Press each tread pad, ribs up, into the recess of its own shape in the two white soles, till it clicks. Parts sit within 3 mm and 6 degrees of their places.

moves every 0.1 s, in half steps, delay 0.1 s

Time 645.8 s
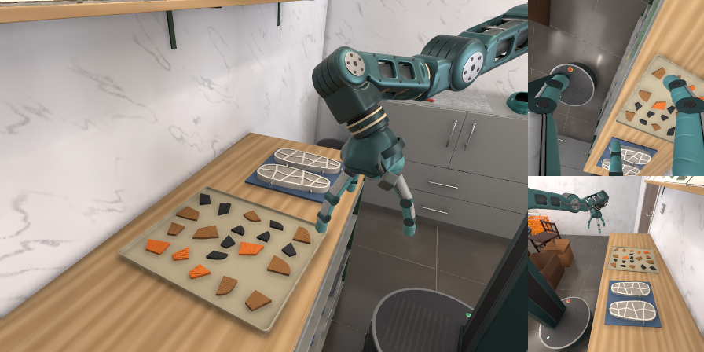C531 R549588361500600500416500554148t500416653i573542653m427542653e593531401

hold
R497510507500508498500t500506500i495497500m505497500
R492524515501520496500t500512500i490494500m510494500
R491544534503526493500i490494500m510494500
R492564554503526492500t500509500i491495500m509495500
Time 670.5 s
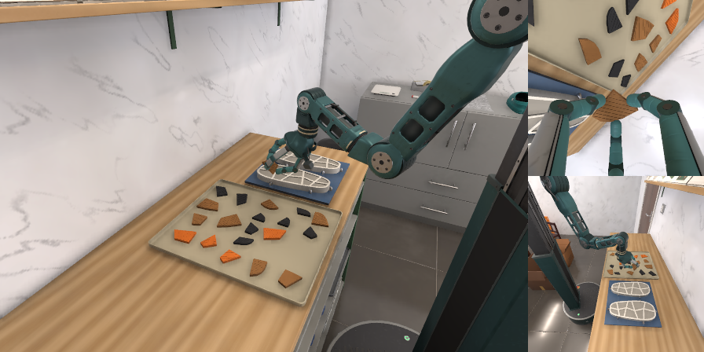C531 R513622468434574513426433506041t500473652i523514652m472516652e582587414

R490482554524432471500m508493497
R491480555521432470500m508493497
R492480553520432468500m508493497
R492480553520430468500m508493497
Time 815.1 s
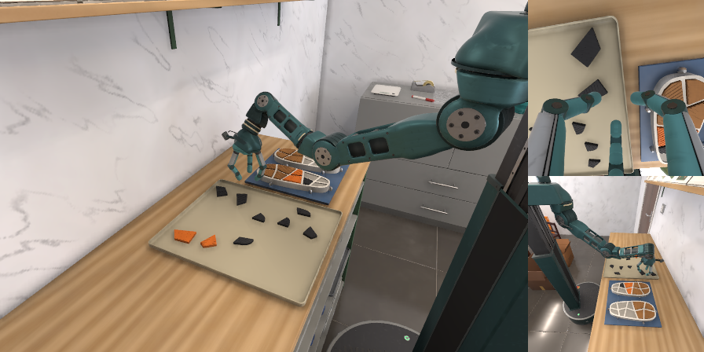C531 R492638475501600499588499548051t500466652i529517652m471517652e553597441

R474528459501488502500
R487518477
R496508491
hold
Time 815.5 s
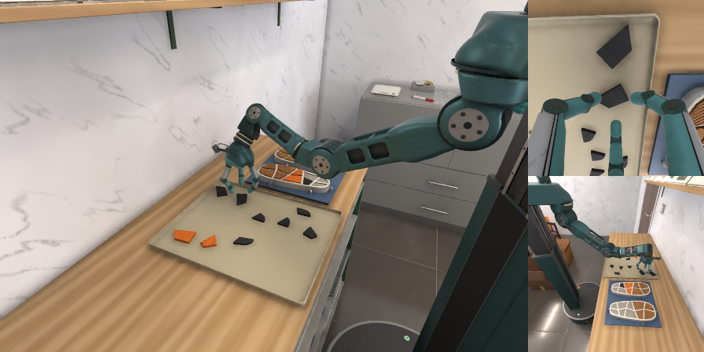C531 R487644468500600500584500554051t500466652i529517652m471517652e551600436

hold
hold
R499518498500498500500
R499534498
R501538497
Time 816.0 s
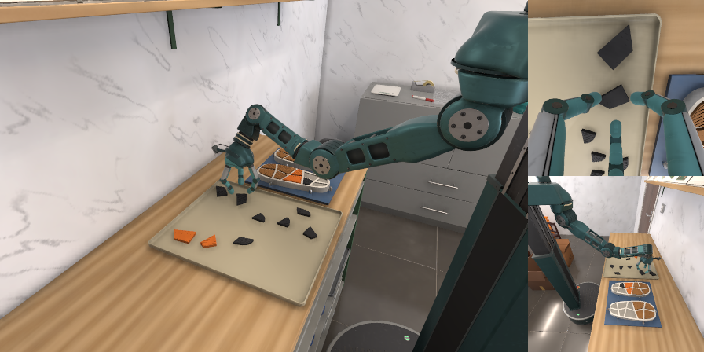C531 R487645467500600500584500555051t500466652i529517652m471517652e551601435

R500530500
R500524500
R500516500
R502510499
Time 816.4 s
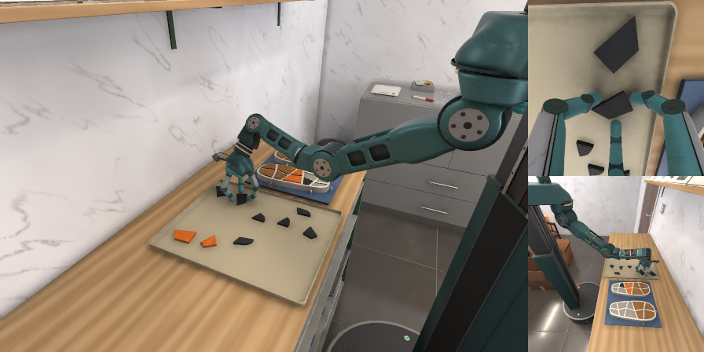C531 R487652467500600500583500555051t500466652i529517652m471517652e551602435

hold
Ri500500501
R500506500t500502501i499499501m501499501
Rt500504501i497498501m503498501
R499506498498500501500t500505500i496498500
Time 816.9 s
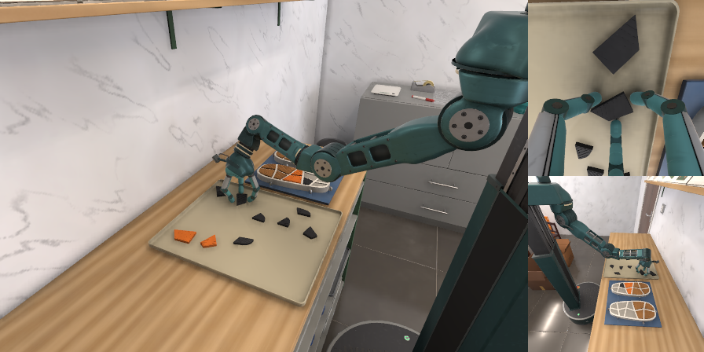C531 R487652467500600500583500555049t500467653i528516652m471516652e551602434

Rt500506500i495497500m504497500
Rt500506500i495497500m505497500
Rt500506500i496497500
Rt500506500i496497500m504497500
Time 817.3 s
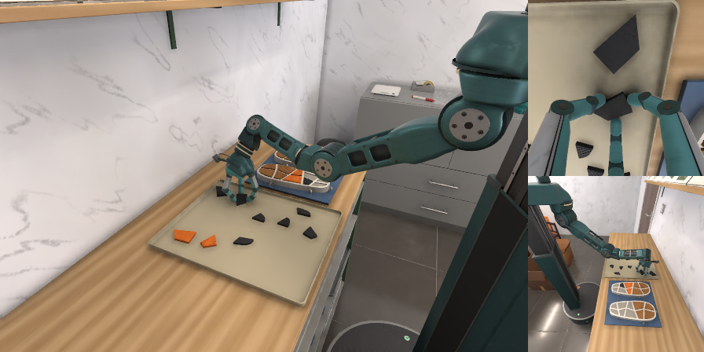C531 R487652467499600500583501555039t500473653i524514653m475515653e552602435

Rt500503499i497498499m503498499
Rt500506497i493496497m508495497
Rt500508496i490494495m511494495
hold
hold
Ri491495497
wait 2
R500488500
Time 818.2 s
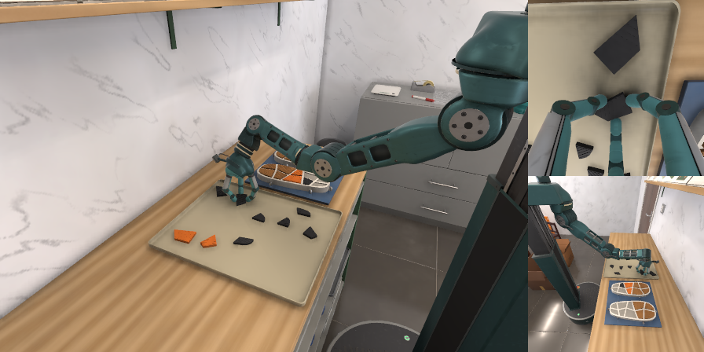C531 R487653467499600500583501555036t500475652i522513652m476514652e552602435

R500470500500498500500
R503466505503486510500t500506498i493496497m508495497
R509472509505474520500t500505498i494497498m507496498
R518472514508458531500
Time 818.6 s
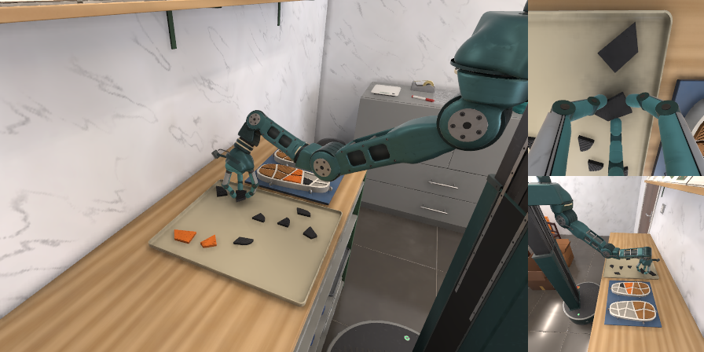C531 R487648467497600500581503559036t500475652i523513652m476514652e552602435

R522466518514448542500t500506497i493496497m508495497
R523464520521444548500t500507497i492496496m510494496
R525466519527444551500t500508497i491496496
R525470519534446552500
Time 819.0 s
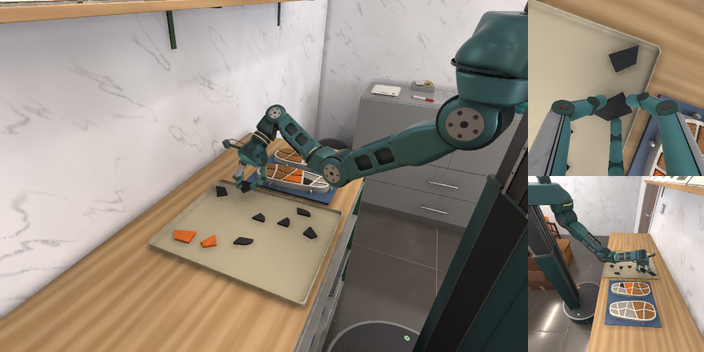C531 R490641471467594505552514584036t500475652i522513652m476514652e561609437

R526470521541452553500i491496497
R525472519548458550500i491496497
R527476518554462547500
R527480520558464543500
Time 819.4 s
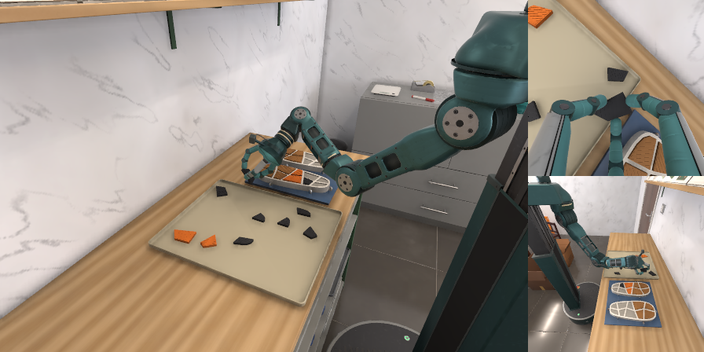C531 R495633476431571512515498599036t500475652i522513652m476514652e572617436

R527480520562466537500
R529482519567468528500
R529486519570470522500
R528488517571468515500
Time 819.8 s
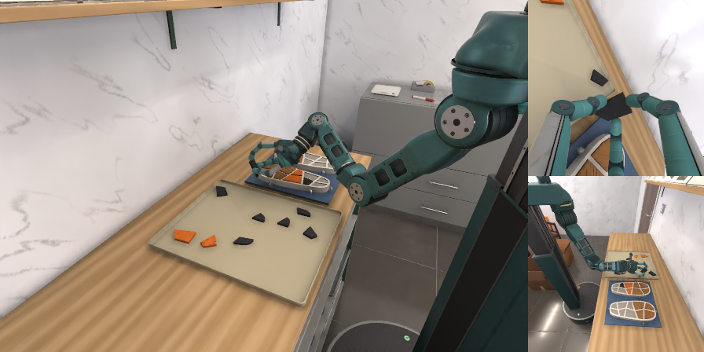C531 R500628480411542517496455589036t500475652i522513652m476514652e581623433

R530488517573466509500
R532490516573466500500
R532492516573466496500
R534494515573462489500
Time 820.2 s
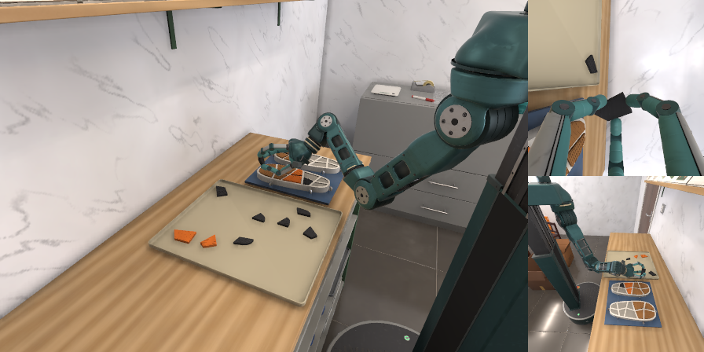C531 R507626484404527512482415550036t500475652i522513652m476514652e584624432

R534498515570460484500
R536498514567458479500t500507498i491496497
R537502511563458474500i491496497
R537502513560454469500i491496497
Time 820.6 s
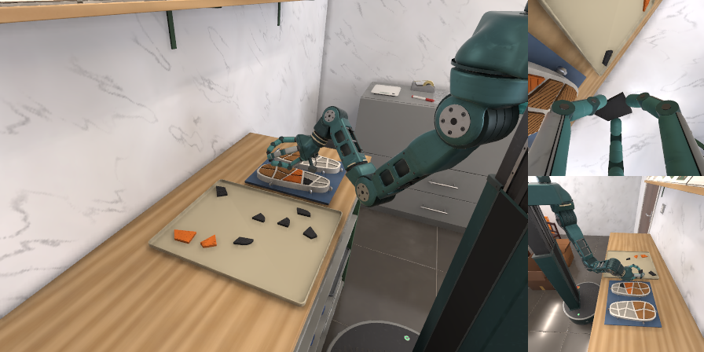C531 R515625487406534499466406493036t500475652i522513652m476514652e585623435

R539504512557452466500i491496497
R541508511552450461500i491496497
R543510511548450457500i491496497m510494496
R545512510541450451500i491497496
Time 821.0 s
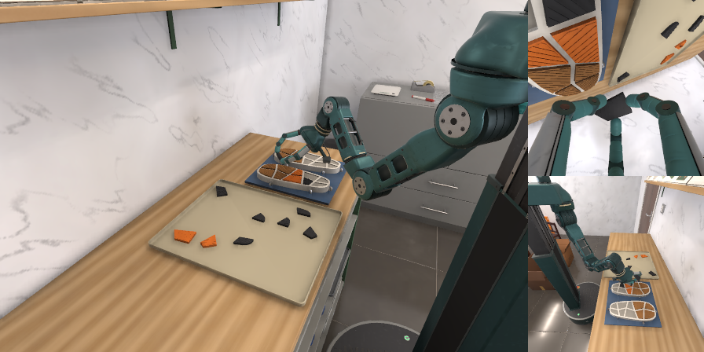C531 R524627489421560487457431442036t500475652i522513652m476514652e583620438

R548514508535448448500i491497496
R551518509527448445500i491497496
R553524508521450441500i491497497
R554530507516452441500i491497497
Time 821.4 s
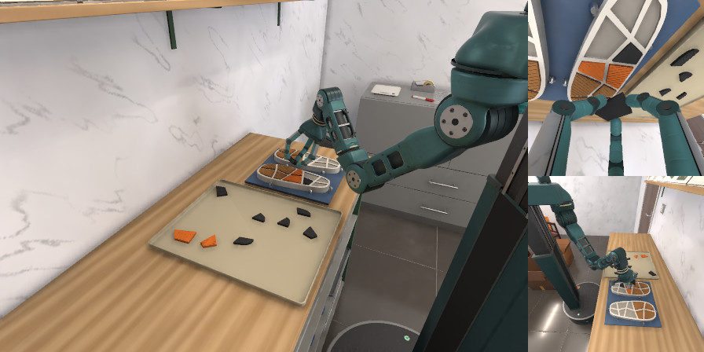C531 R535631491455588482466465413036t500475652i522513651m476514652e578616441

R551532504510456446500i491497497
R542530504504464458500i491497497
R530526503501474471500i491497497
R517518503500486482500t500505498i494499498m507495497
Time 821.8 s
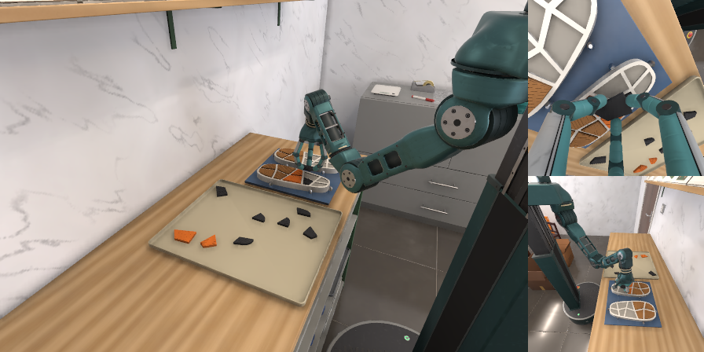C531 R547638493498598482486482403036t500475652i522513652m476514652e574615440

R506508499501494493500i494499498
R502502499i494499498
Ri494498498
Ri494498498
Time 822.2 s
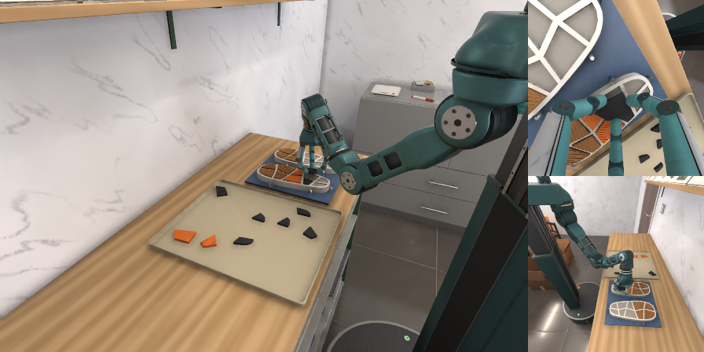C531 R550640493507598483492483402036t500475652i523513652m476514652e574616439

Ri494498498
Rt500505498i495499499m506496498
R500506500t500503499i497500500m504497499
R501514497502500499500i497500500m504497499
R501516497i497500499
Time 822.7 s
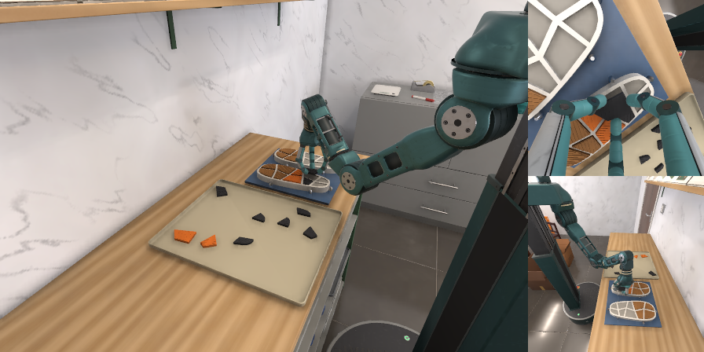C531 R550641493507598483492483402037t500475652i523513652m475514652e574616438

R500512500t500502499i497500499m503497498
R499508503i498500499m503498499
R498504505i498500500m502498499
Rt500502500i499500500
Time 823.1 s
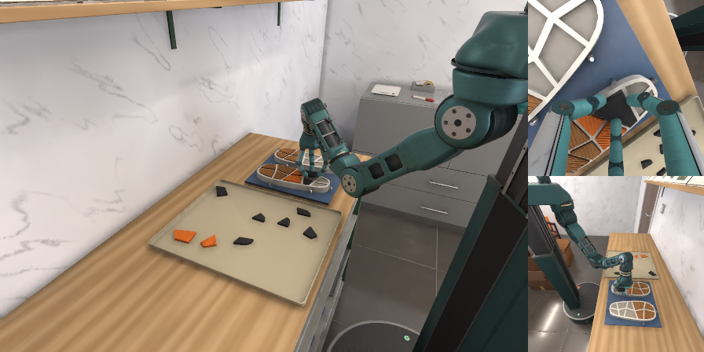C531 R550644493508598483492484402038t500474652i523514652m475514652e575617437

Rt500501500i499500500m502499500
Rm501499500
Rt500499500i500500499m499500500
Ri501501500
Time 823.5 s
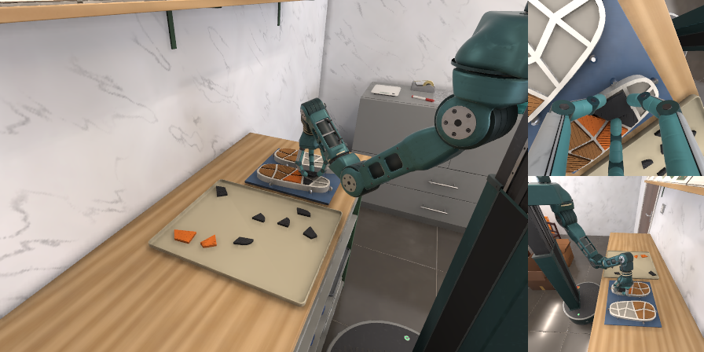C531 R550643494507598483492484402039t500474653i524514653m475515653e575617438

Rt500498500i502501500m498501500
Rt500497500i502501500m498501500
Rt500496500
Rm500500499
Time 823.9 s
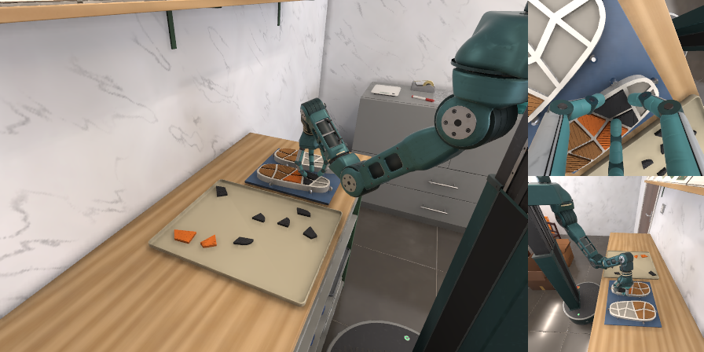C531 R550644494507598483492484402043t500471653i526515652m473516653e575617438

Ri501501500m501500500
hold
hold
R500488500
R498480496
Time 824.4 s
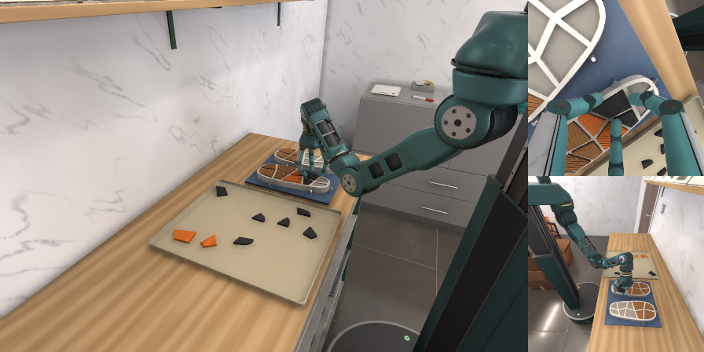C531 R550643494507598483492484402045t500469653i527515652m473515653e575617438

R494484474498500510500
R491496453495502518500
R495506462496502515500
R498512486
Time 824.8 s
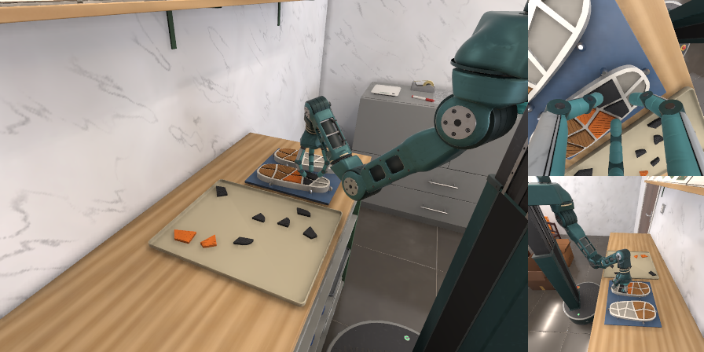C531 R548641487499598482492482402045t500469653i527515652m473515653e576619436

R498522501
R498530505
R499536503
R499538498t500494503
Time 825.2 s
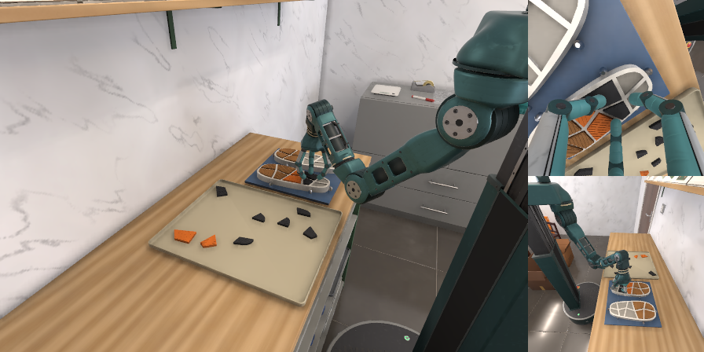C531 R548643488497599484492483402041t500475650i527515652m473515653e577620434

R499536494t500491504
Rt500488506
Rt500485507
Rt500483507
R498528492t500481508
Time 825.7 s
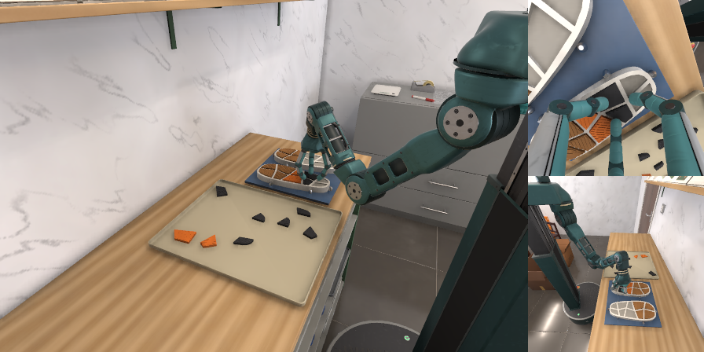C531 R549644489497599485492485401039t500479648i527515652m473515653e577621434

R498504496t500479508
R500480504t500475508i502501500m498501500
R500478522t500476505
R502486532t500486501
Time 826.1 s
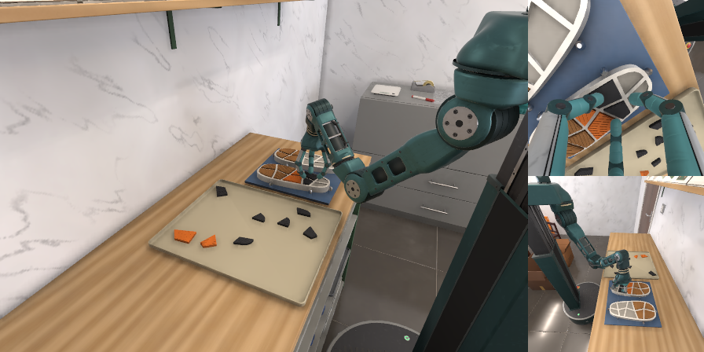C531 R548642489498599483492483402049t500464655i527516652m473515653e576620435

R505492524t500507498
R504494513t500514497
hold
Rt500507498
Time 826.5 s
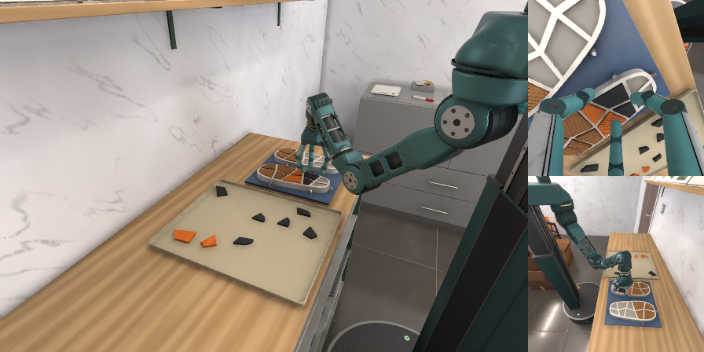C531 R549640494498598481492481402054t500460654i529517652m472516653e576616440

R498500501
hold
R499500494
R496504469
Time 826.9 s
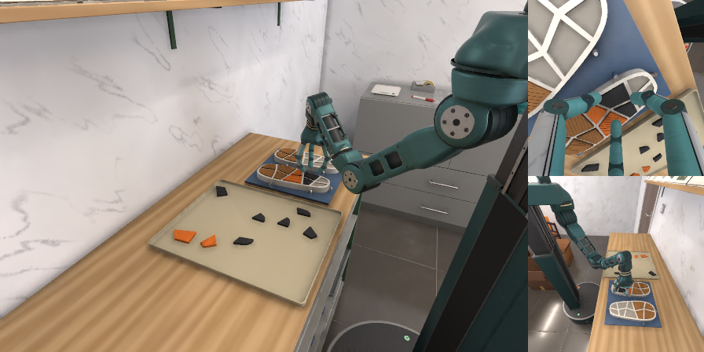C531 R549639494498598481492481402050t500466653i529517652m472516653e576616440

R495510447
R496512460
R498514486
R499522503499500498500
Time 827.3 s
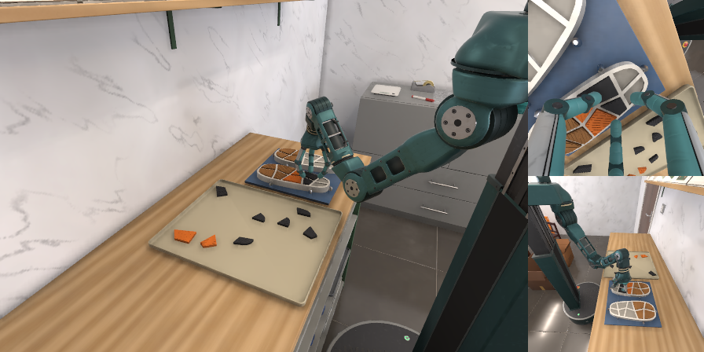C531 R548641486498598482492482402050t500466652i529517652m471516653e576620435

R501530506
R501534502
R501538497497500499500t500494503
Rt500491504
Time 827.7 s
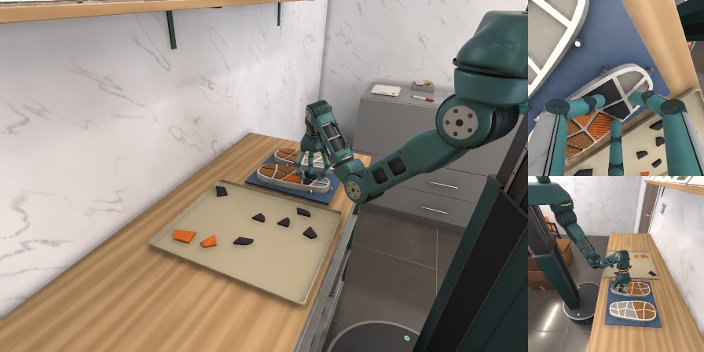C531 R548643488498599484492484402045t500473649i529517652m471516653e577621434

Rt500488506
R500532491t500486506
Rt500484507
Rt500482507
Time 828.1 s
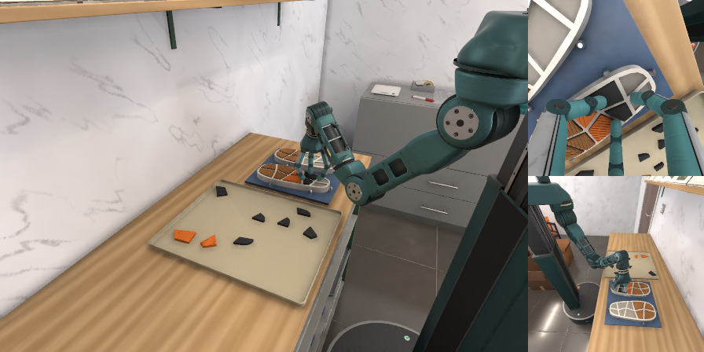C531 R548644488498599486492486401044t500475648i529517652m471516653e577621433

R501536493t500480508
R501538493t500479508
R501540493t500477508
Rt500475508
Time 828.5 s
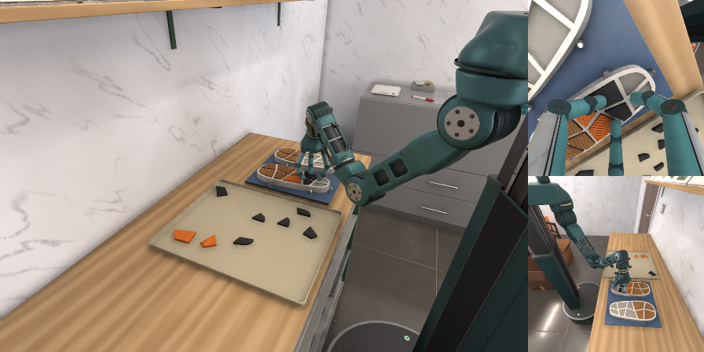C531 R548644488498599487492487401044t500475649i529517652m471516653e577621433

Rt500473507
Rt500472507
R499536494t500471507
R499506498t500470507
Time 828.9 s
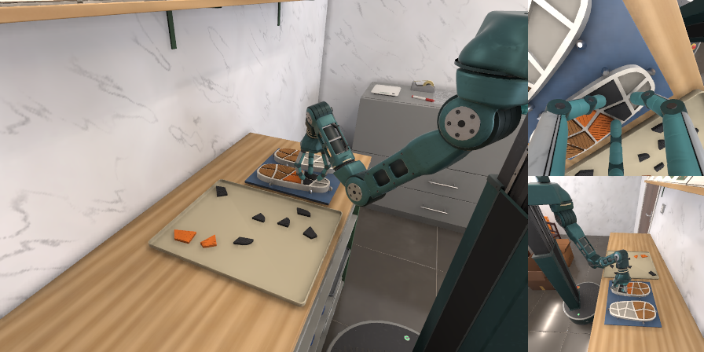C531 R548643488498599487492487401045t500474650i529517652m471516653e577621433

R496476502t500486506i498499500m503498500
R483466497495498498500t500501500i497498499m504498499
R468468480499492498500t500521494i491495497m509495497
R447468454505484496500t500525492i485491494m515491494
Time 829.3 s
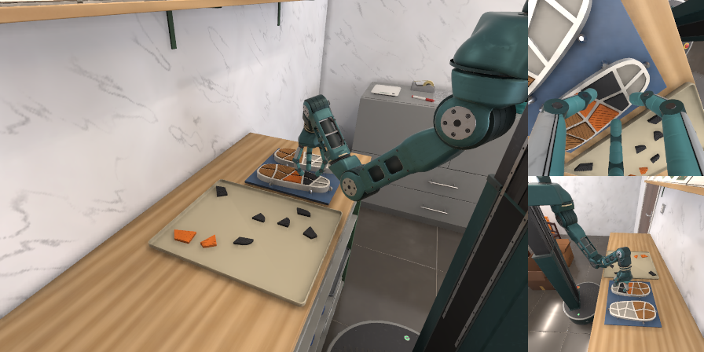C531 R545638487500599484493484402049t500463655i527515652m474515652e575619435

R428466437506478495500t500503499i500500501m499501501
R414476428506472495500
R409484426505466497500
R409490422504464498500
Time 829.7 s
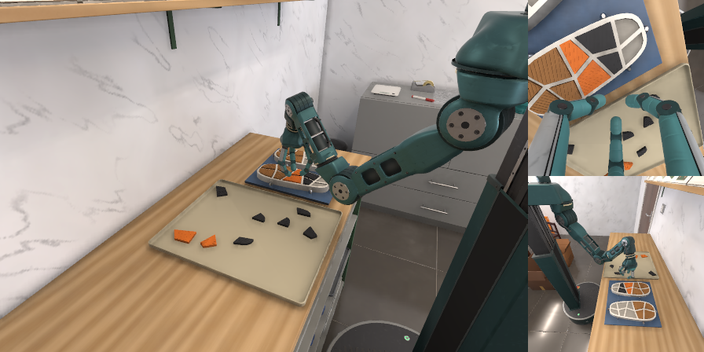C531 R530632473506599489511489401038t500472652i523513652m477513652e565617430

R410492419502466499500
R411496416501468502500
R413498415502468504500
R414502417502468504500
